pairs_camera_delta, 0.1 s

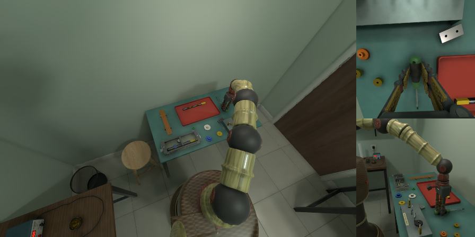R 433 -98 1227, 0 56 83, -94 29 -19, 32. Base. Camera 1746, 0 -55 -83

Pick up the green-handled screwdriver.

position x=+0 y=+0 z=+0 rotation rx=+0.1 ry=+0.0 rz=+0.0 grip=-31 | base forward=+0 left=+0 turn_left=+0.0
